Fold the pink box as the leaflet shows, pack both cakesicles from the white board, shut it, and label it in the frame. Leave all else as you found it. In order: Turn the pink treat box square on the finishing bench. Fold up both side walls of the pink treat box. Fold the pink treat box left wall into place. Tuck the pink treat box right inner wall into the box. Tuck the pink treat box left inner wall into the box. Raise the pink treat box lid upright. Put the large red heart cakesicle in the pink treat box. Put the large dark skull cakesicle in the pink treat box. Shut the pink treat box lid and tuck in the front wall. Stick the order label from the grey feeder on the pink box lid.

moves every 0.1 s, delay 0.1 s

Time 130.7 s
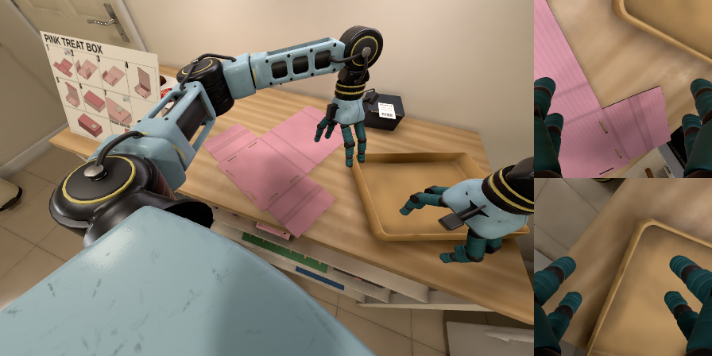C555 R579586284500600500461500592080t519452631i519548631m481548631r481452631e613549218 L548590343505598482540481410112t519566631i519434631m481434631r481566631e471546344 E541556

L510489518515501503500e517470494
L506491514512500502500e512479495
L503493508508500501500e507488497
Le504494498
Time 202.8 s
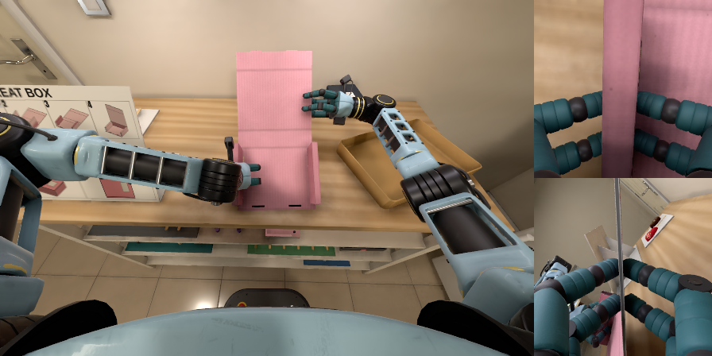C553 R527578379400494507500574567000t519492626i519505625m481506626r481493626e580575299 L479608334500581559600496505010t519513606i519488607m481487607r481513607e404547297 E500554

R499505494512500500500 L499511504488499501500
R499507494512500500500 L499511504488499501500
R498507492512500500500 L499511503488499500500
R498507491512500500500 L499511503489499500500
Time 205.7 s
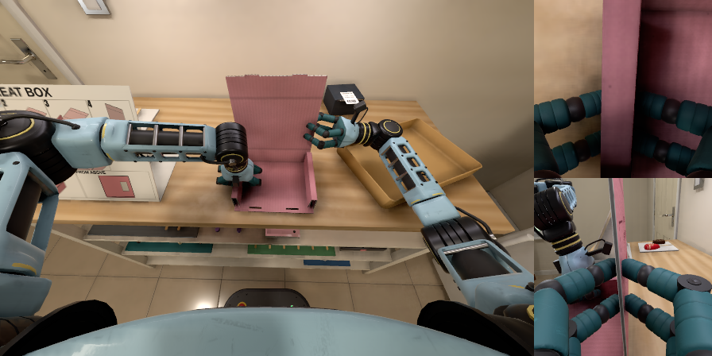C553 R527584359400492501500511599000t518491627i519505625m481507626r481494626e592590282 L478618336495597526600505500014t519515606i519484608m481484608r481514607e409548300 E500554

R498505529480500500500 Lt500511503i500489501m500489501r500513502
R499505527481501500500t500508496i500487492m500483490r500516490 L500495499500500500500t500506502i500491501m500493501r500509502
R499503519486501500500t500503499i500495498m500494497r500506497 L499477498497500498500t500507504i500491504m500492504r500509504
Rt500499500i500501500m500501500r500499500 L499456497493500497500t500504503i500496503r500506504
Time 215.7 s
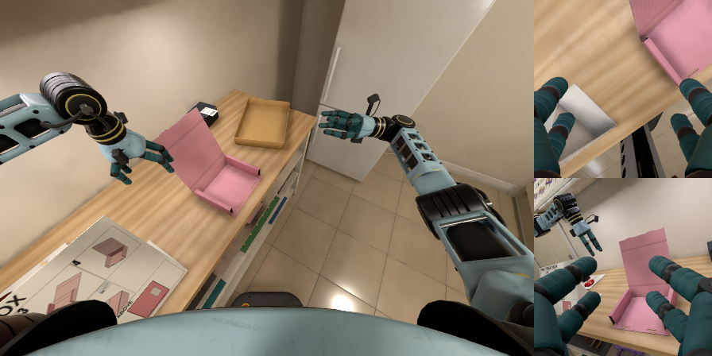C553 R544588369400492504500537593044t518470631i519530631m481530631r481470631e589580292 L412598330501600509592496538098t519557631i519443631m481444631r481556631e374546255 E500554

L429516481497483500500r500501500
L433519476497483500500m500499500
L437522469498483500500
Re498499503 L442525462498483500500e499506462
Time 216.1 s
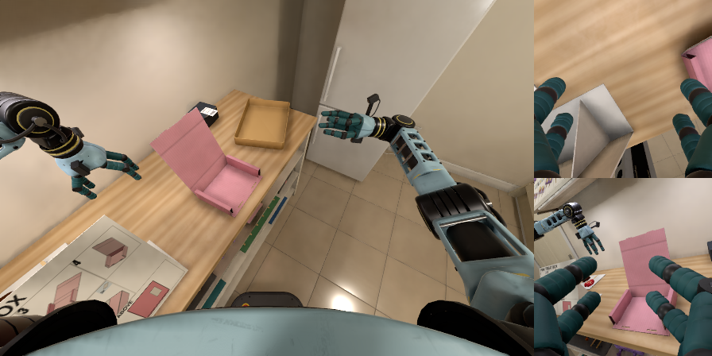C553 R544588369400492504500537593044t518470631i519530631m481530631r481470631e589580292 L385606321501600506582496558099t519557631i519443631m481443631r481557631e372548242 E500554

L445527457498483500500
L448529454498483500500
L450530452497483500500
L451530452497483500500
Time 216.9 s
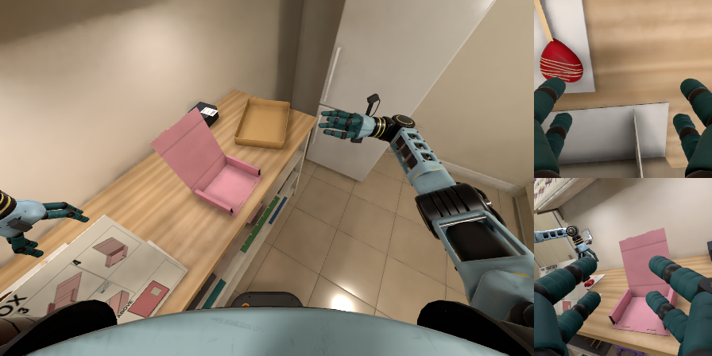C553 R544588370400492504500537593044t518470631i519530631m481530631r481470631e589580292 L353625292501600501555499583099t519557631i519443631m481443631r481557631e375550220 E500554

L462532448
L474522463
L487511480
hold
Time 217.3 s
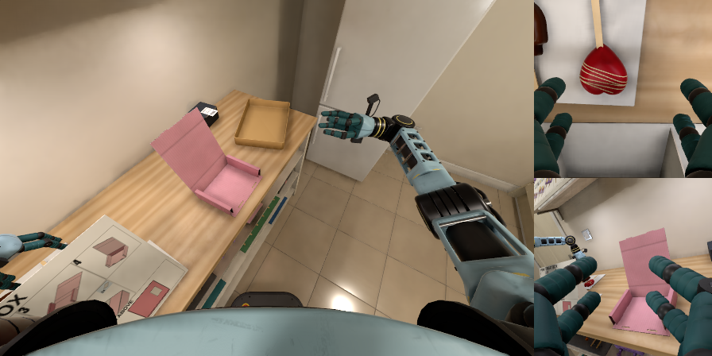C553 R544588370400492504500537593044t518470631i519530631m481530631r481470631e589580293 L341635277501600500550499587099t519557631i519442631m481443631r481557631e376551215 E500554

hold
hold
hold
hold
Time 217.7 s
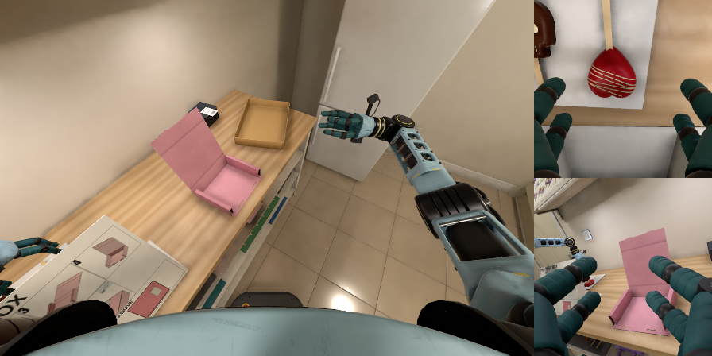C553 R544588370400492504500537593044t518470631i519530631m481530631r481470631e589580293 L340636276500600500550500587099t519557631i519442631m481443631r481557631e376550215 E500554

hold
L502498499
hold
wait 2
L503516494500499500500t500499500i500501500
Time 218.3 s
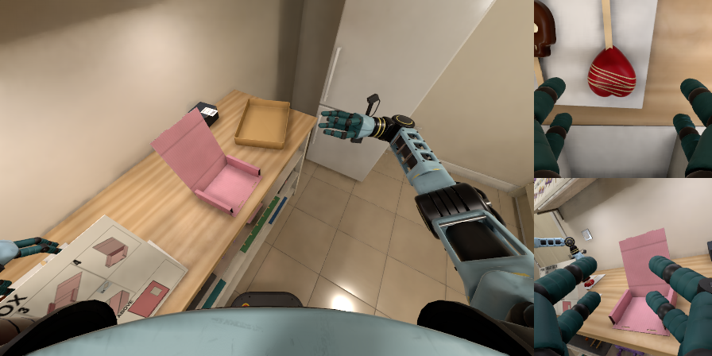C553 R544588370400492504500537593044t518470631i519530631m481530631r481470631e588580293 L341635276500600500550500586099t519557631i519442631m481443631r481557631e376550215 E500554

L505533488500498500500t500496501i500507501m500506501r500494501
L506547483t500498500i500502500m500502500r500498500e498507507
L506548483500498500500t500496501i500507501m500506501r500494501
L504540487t500501500i500499500m500499500r500501500
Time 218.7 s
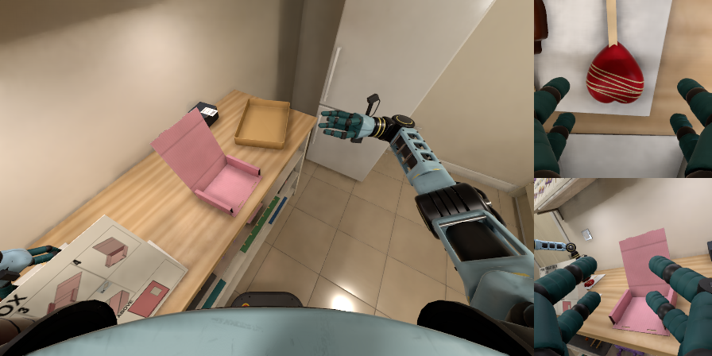C553 R544588370400492504500537593044t518470631i519530631m481530631r481470631e589580293 L342649272500600500548500587091t519554632i519447631m481446632r481554632e376552217 E500554

L503530492t500501499m500499499r500501499
L501524497t500501499m500498499r500502499e495499519
L501520499500499501500e495496521
L501513499e496496517
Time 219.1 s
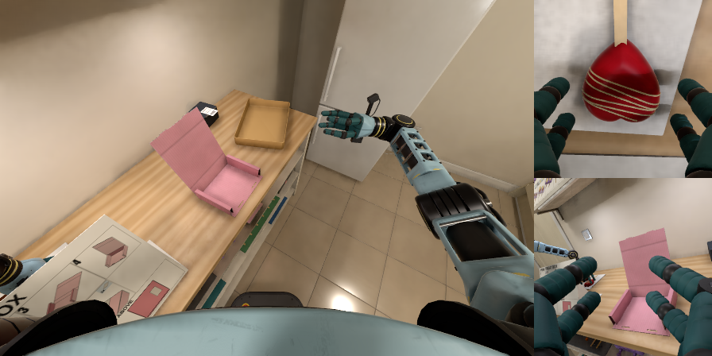C553 R544588370400492504500537593044t518470631i519530631m481530631r481470631e589580293 L342659270500600500548500588093t519555631i519446631m481445631r481555631e374552223 E500554

L501506499
hold
Lt500494500i500504500m500505500r500495500
hold
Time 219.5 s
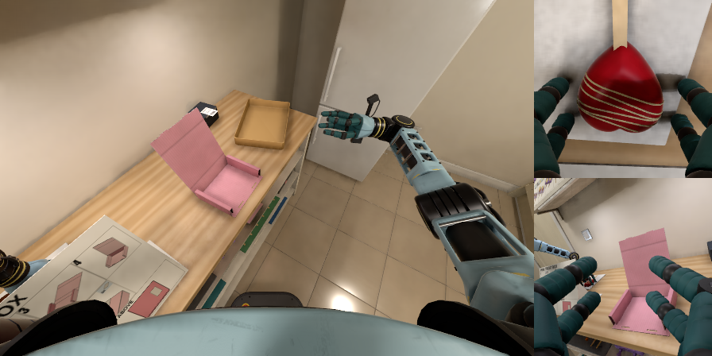C553 R544588370400492504500537593044t518470631i519530631m481530631r481470631e588580293 L343661270500600500547500588091t519553631i519446631m481446631r481554631e374552225 E500554

Lt500494500m500505500r500495500
Lt500494500i500504500m500505500r500495500
Lt500494500i500504500m500505500r500495500
Lt500494500i500504500m500505500r500495500
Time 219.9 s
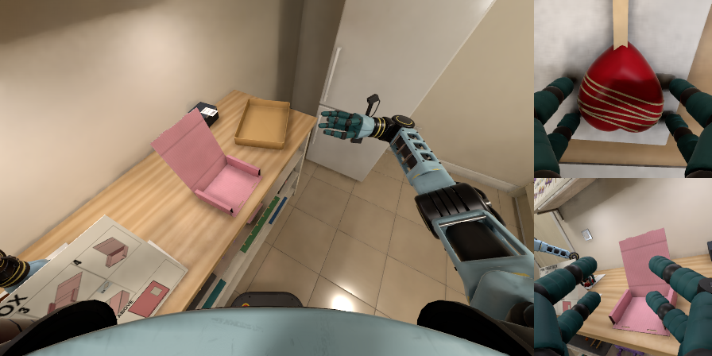C553 R544588370400492504500537593044t518470631i519530631m481530631r481470631e588580293 L343661270500600500547500588078t519545631i519451631m481452631r481548631e374552225 E500554

Lt500494500i500504500m500505500r500495500
Lt500495500i500504500m500505500r500495500
Lt500495500i500504500m500505500r500495500
Lt500495500i500504500m500505500r500495500
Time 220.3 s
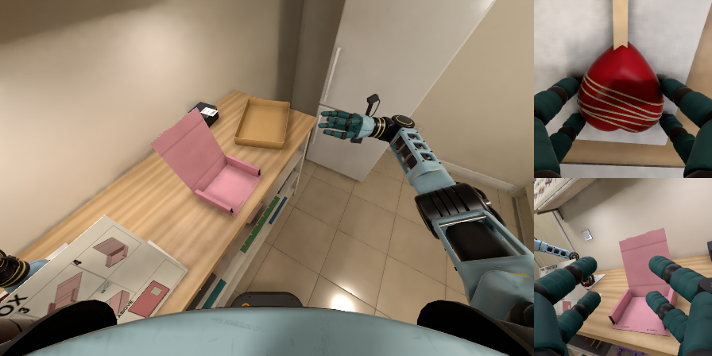C553 R544588370400492504500537593044t518470631i519530631m481530631r481470631e588580293 L343661270500600500547500588067t519539631i519455631m481458631r481542631e374552225 E500554

Lt500495500i500504500m500505500r500495500
Lt500501500i500504500m500501500r500495500
Lt500499500i500501500m500502500r500498500
Lt500494500i500508500m500509500r500492500
Lt500489499i500514499m500516499r500486499
Lt500488498i500518498m500519498r500482498
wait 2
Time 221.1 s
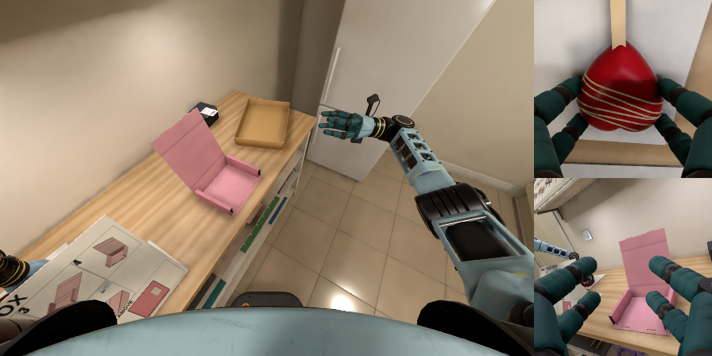C553 R544588370400492504500537593044t518470631i519530631m481530631r481470631e588580293 L342661270500600500547500588061t519535631i519458631m481460631r481537631e374552225 E500554

L501494499
L501487499
L501476499
L502465501
L508451509500502500500
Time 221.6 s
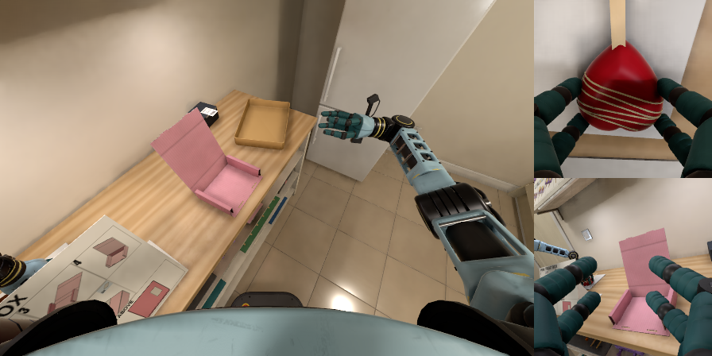C553 R544588370400492504500537593044t518470631i519530631m481530631r481470631e589580292 L343656270500600500547500588061t519535631i519458631m481460631r481537631e375550220 E500554

L515441519500503500500e505492480
L524439532500504500500e503495488
L530444542500504500500
L535451549500504499500
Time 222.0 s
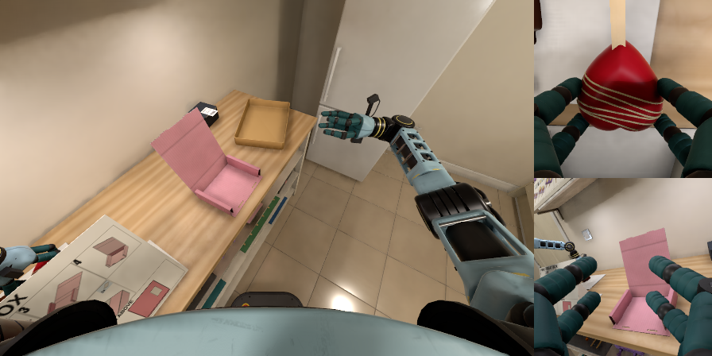C553 R544588370400492504500537593044t518470631i519530631m481530631r481470631e588580293 L348637278499600500550500587061t519535631i519458631m481460631r481537631e376548215 E500554

L538456554500504499500
L541459556
L543462556500503500500
L547467555500503500500
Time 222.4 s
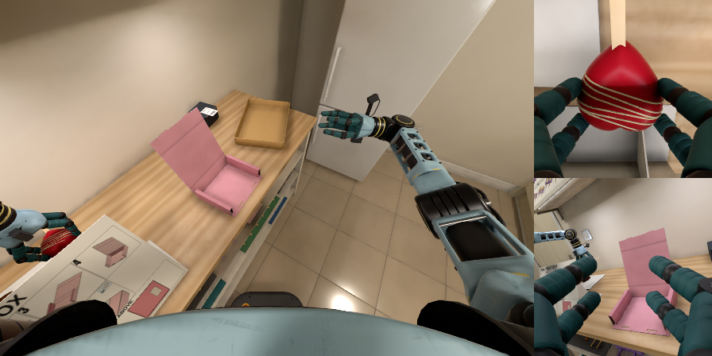C553 R544588370400492504500537593044t518470631i519530631m481530631r481470631e589580292 L360622296500600500553500585061t519535631i519458631m481460631r481537631e374547224 E500554

L551473555500503500500
L554478555500503499500
L556481554501503499500
L558484549501504499500
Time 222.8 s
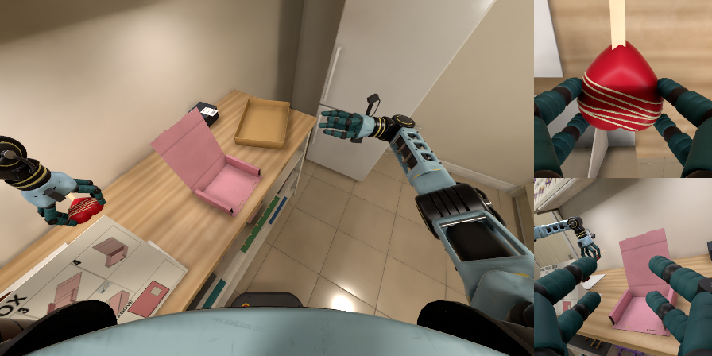C553 R544588370400492504500537593044t518470631i519530631m481530631r481470631e589580292 L377613315500600499556501583061t519535631i519458631m481460631r481537631e372548242 E500554

L561487542501505500500
L565492524500508500500
L570497506501511500500e507499530
L573502489501513500500e505499522
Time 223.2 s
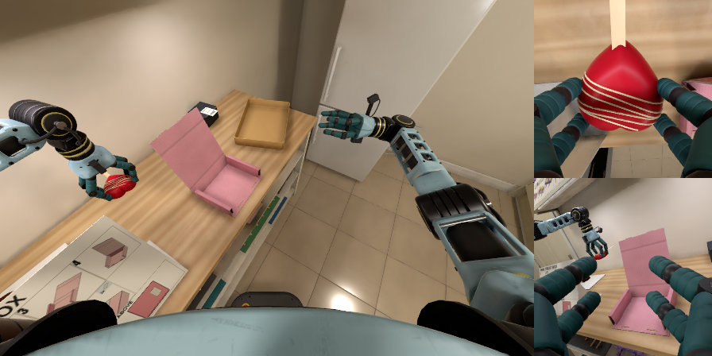C553 R544588369400492504500537593044t518470631i519530631m481530631r481470631e589580292 L397610328499600499562501579061t519535631i519458631m481460631r481537631e374549256 E500554

L575505481501515499500e506499521
L574508479500517499500
L570512484500521499500
L560520499499528499500
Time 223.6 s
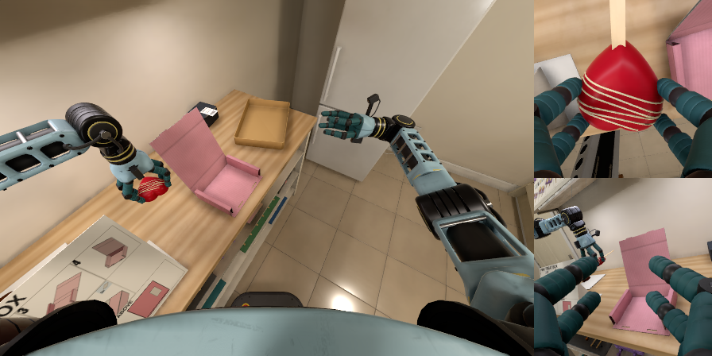C553 R544587369400492504500537593044t518470631i519530631m481530631r481470631e589580292 L422611324499600500575500566061t519535631i519458631m481461631r481537631e377549264 E500554

L549530513499536499500
L539537527500542499500
L533542535500546499500
L527543542501547499500
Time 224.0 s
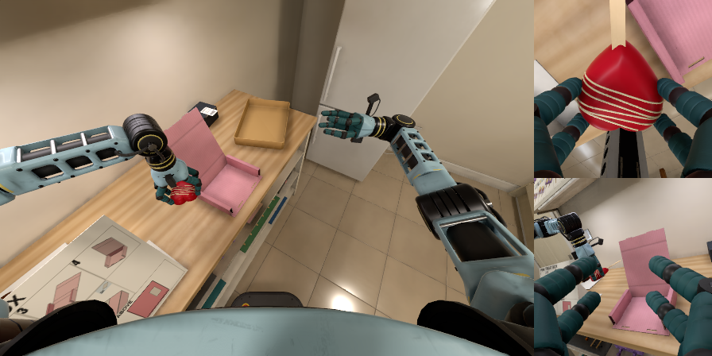C553 R544588369400492504500537593044t518470631i519530631m481530631r481470631e588580292 L439621329499600499595501530061t519535631i519458631m481461631r481537631e385553279 E500554

L522543547501546499500e540517540
L516543554502543499500e544516538
L510540556502538500500e547518534
L505528542502526500500
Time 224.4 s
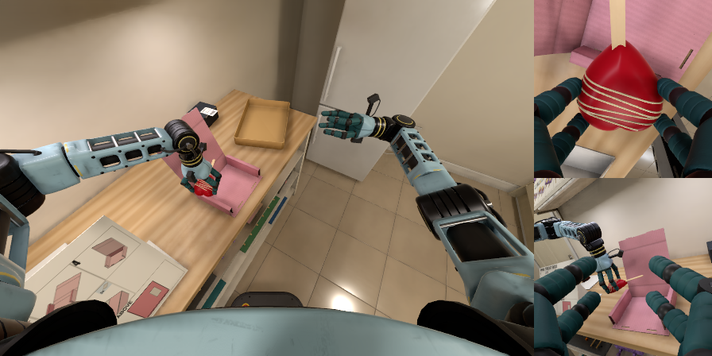C553 R544588369400492504500537593044t518470631i519530631m481530631r481470631e588580292 L447638348500600498596500473061t519535631i519458631m481461631r481537631e400559293 E500554

L501514522502514500500
hold
hold
hold
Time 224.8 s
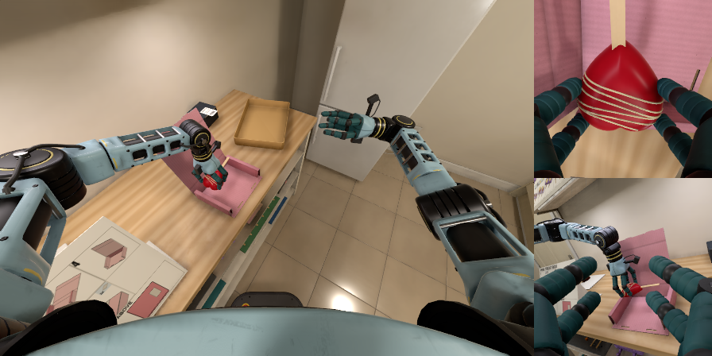C553 R544588369400492504500537593044t518470631i519530631m481530631r481470631e588580291 L447642353500600499592500461061t519535631i519458631m481461631r481537631e404561295 E500554

hold
hold
hold
L499500500
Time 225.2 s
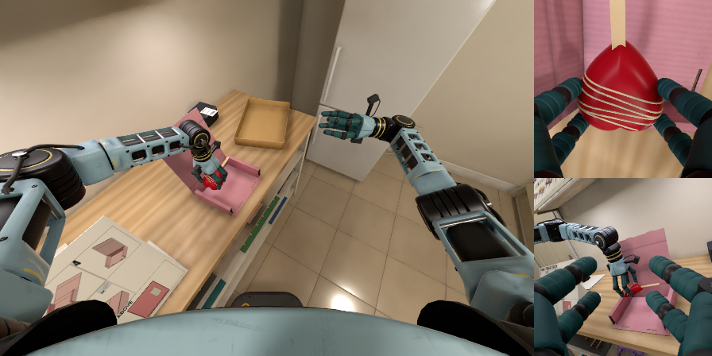C553 R544588369400492504500537593044t518470631i519530631m481530631r481470631e588580292 L447642354500600500592500461061t519535631i519458631m481461631r481537631e404561295 E500554

hold
hold
hold
L499516499
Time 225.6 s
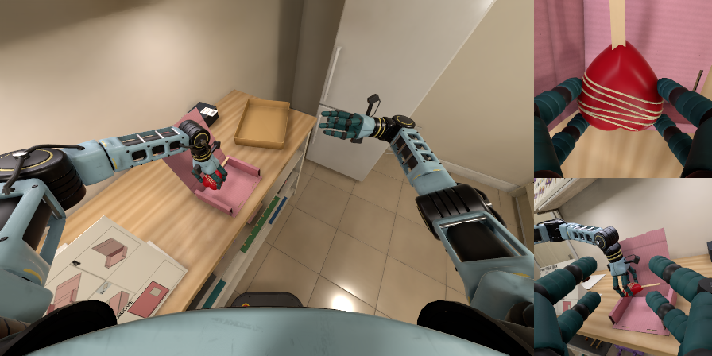C553 R544588369400492504500537593044t518470631i519530631m481530631r481470631e588580292 L447642354500600500592500461061t519535631i519458631m481461631r481537631e404561295 E500554

L499532499
L499543498
L500543498i501517499m501517498r501485498
L500535498i501517499m501517498r501485498
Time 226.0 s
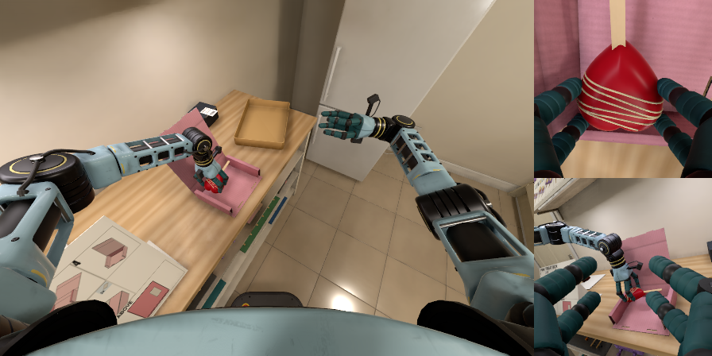C553 R544588369400492504500537593044t518470631i519530631m481530631r481470631e588580292 L447653354500600499592500461061t519535631i519458631m481461631r481537631e408567296 E500554

L500525498i501517499m501517498r501485498
L500515499i501517499m501517498r501485498
L499509499i501517499m501517498r501485498
L499504499i501517499m501517498r501485498
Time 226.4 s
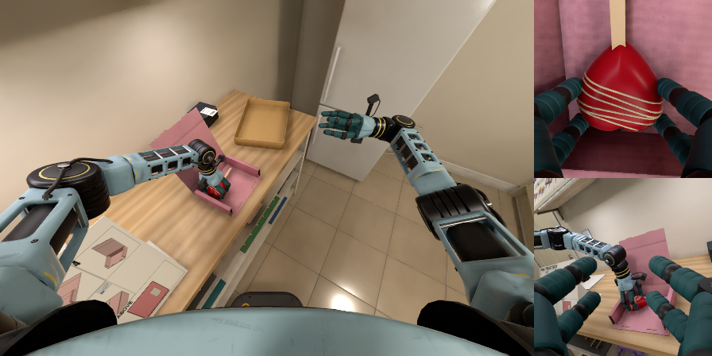C553 R544588369400492504500537593044t518470631i519530631m481530631r481470631e588580292 L447662354500600499592500461061t519535631i519458631m481460631r481537631e411571296 E500554

Li501517499m501517498r501485498
Li501517499m501517498r501485498
Li501517499m501518498r501485498
Li501517499m501518498r501485498
Li501517499m501518498r501485498
Lt500495499i501509499m501509499r501492499
Lt500499500i500499500m500499500r500499500
Lt500502500i500498500m500498500r500502500
Lt500504500i500496500m500496500r500504500
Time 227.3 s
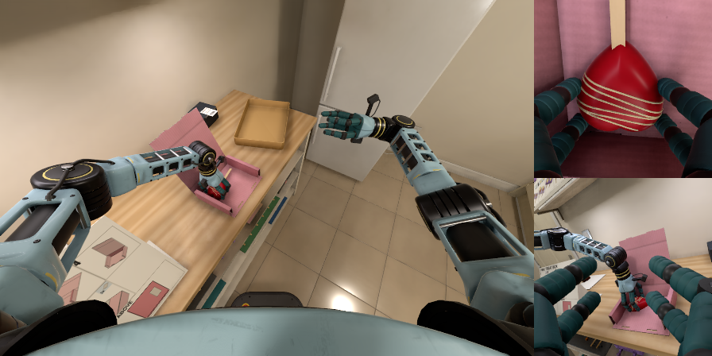C553 R544588369400492504500537593044t518470631i519530631m481530631r481470631e588580292 L447662354500600500592500461064t519537631i519456631m481459631r481538631e411571296 E500554

Lt500511500i500492500m500492500r500509500
Lt499510500i500492500m500492500r500509500
Lt499506500i500497500m500497500r500506500
Li500501500r500502500
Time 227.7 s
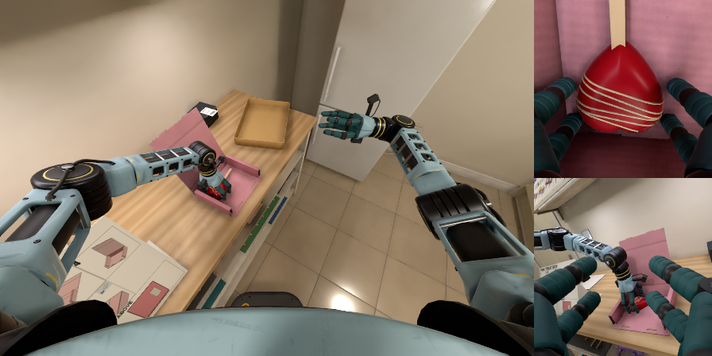C553 R544588369400492504500537593044t518470631i519530631m481530631r481470631e588580292 L447662354500600500592500461080t518547631i519451631m481452631r481547631e411571296 E500554

Li500502500m500502500
Li500503500
hold
Li500501500
L500493499
L500481499
L500465499
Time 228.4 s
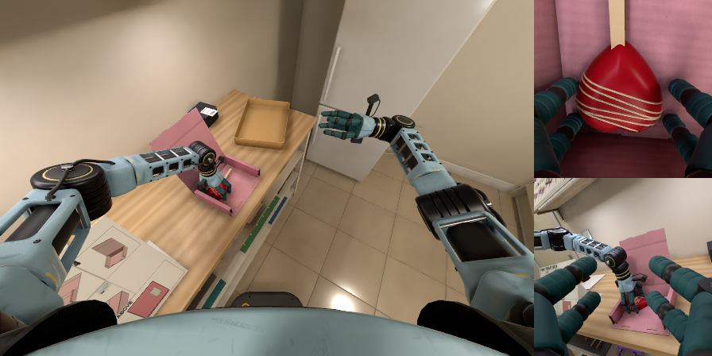C553 R544588369400492504500537593044t518470631i519530631m481530631r481470631e588580292 L447661354500600500592500461078t518547631i519453631m481453631r481547631e410570296 E500554

L500450499
L495443490500494500500t500505500i500495500m500495500r500505500
L486441476500483500500
L473446464499473500500
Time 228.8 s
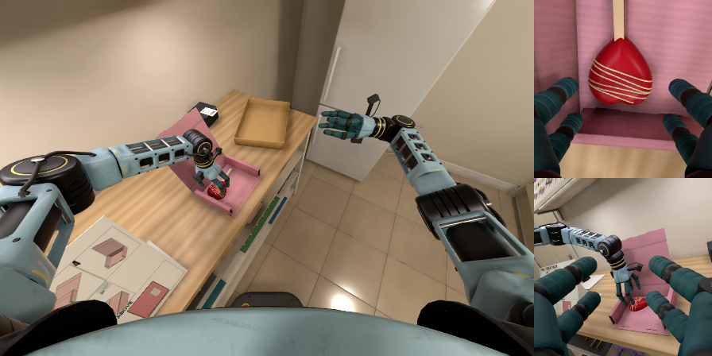C553 R544588369400492504500537593044t518470631i519530631m481530631r481470631e588580292 L446645352500600501593501464082t518550631i519451631m481451631r481549631e401562293 E500554

L461453458499467500500
L451462458499465499500
L444468461499465499500m500499500
L438474467498466500500
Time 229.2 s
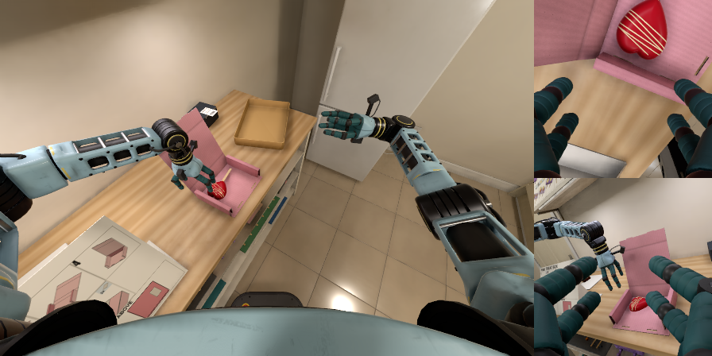C553 R544588369400492503500537593044t518470631i519530631m481530631r481470631e588580292 L433630340500600502600500501087t518552631i519449631m481449631r481552631e385555278 E500554

L433481474498468500500
L429486481498470500500
L426490485499473500500
L426494484499475501500
